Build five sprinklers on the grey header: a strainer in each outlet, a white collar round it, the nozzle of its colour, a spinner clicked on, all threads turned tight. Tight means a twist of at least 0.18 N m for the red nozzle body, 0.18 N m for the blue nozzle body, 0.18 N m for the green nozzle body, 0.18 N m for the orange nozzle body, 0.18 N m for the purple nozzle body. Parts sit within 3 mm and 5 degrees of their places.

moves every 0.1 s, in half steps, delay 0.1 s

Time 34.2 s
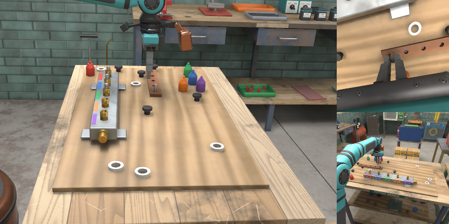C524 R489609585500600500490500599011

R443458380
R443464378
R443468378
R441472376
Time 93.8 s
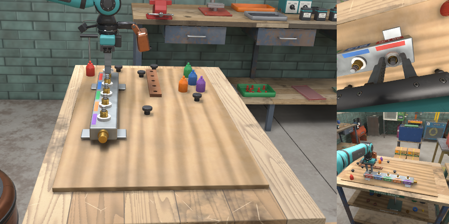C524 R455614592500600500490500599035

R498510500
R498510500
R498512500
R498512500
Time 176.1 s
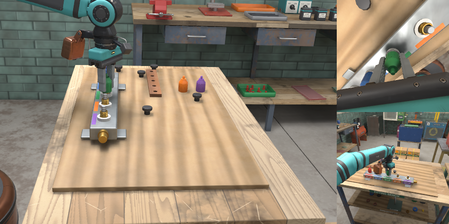C524 R459614548500600500454500411031

R500498502500624500500
R500498502500634500500
R500498502500636500500
R500498502500638500500
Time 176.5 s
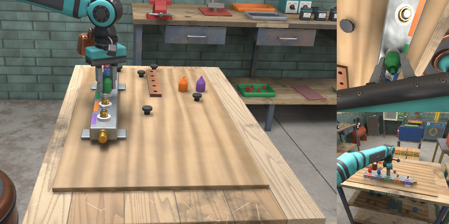C524 R459614548500600500411500455031

R500498502500638500500
R500498502500638500500
R500498502500638500500
R500498502500638500500
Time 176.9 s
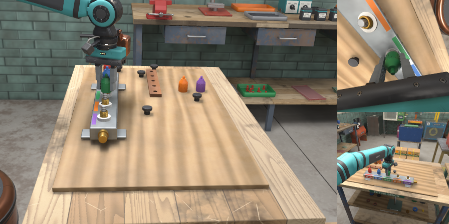C524 R459614548500600500407500536031

R500498502500638500500
R500498502500638500500
R500498502500638500500
R500498502500638500500
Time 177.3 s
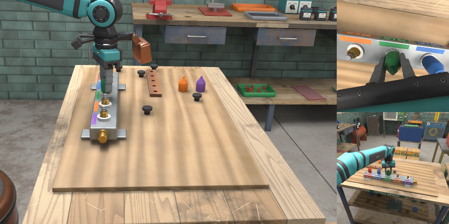C524 R459614548500600500465500594031

R500498502500638500500
R500496502500636500500
R500496502500636500500
R500496502500638500500
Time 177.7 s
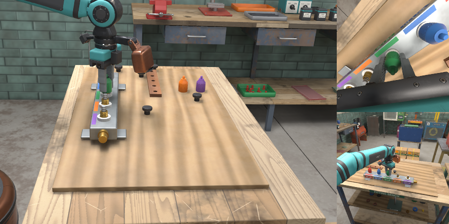C524 R459614548500600500546500589031

R500496502500638500500
R500496502500638500500
R500496502500638500500
R500496502500638500500
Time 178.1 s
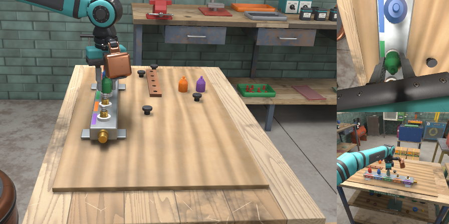C524 R459614548500600500597500526031

R500496502500638500500
R500496502500638500500
R500496502500638500500
R500496502500630500500
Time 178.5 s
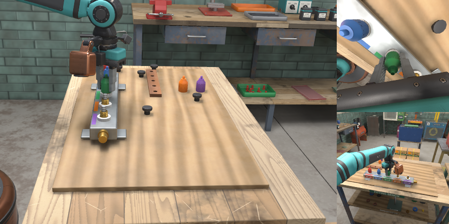C524 R459614548500600500578500437031

R500496502500590500500
R500496502500546500500
hold
hold
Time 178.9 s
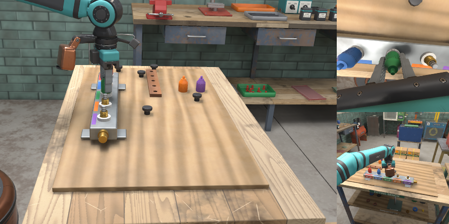C524 R459614548500600500538500408031

hold
R498498502
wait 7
R498498502500500500510
hold
hold
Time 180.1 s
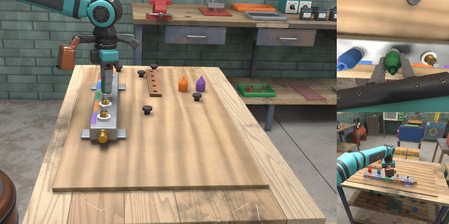C524 R459614548500600500538500407041

R498496500500474500500
R500496500500432500500
R500496502500394500500
R500498502500378500500
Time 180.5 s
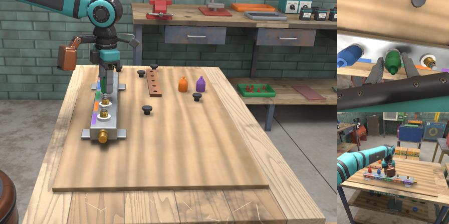C524 R459614548500600500551500414041

R498498502500374500500
R498498500500372500500
R498498500500372500500
R498498500500372498500
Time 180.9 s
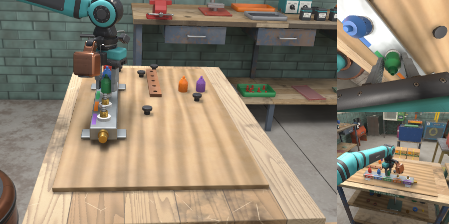C524 R459614548499600500599501483041

R498498502500374498500
R498496502500374498500
R498496502500372500500
R498496500500372500500
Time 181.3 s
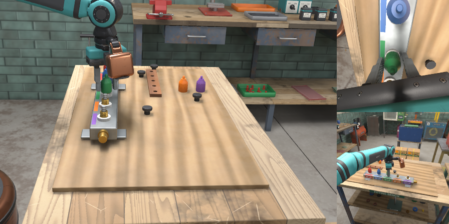C524 R459614548500600500587500549041

R498498500500372500500
R498498500500374498500
R498498502500374498500
R498498502500374500500
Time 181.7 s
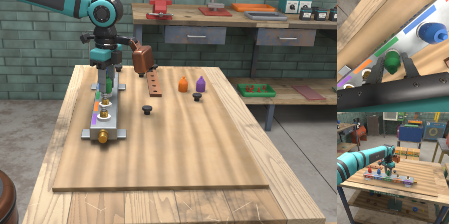C524 R459614548500600500517500598041

R498498502500372500500
R498498500502372500500
R498496500502372500500
R498496500500374500500
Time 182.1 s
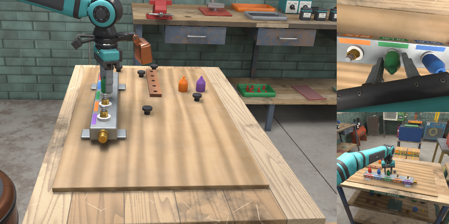C524 R459614548500600500451500587041

R498498502500374500500
R498498502500374500500
R498498500500372500500
R498498500500372500500
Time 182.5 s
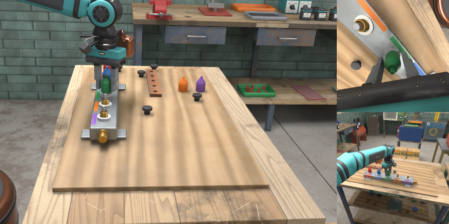C524 R459614548500600500402500518041

R498498500500372500500
R500498502500374502500
R500496502500374502500
R500498502500374500500
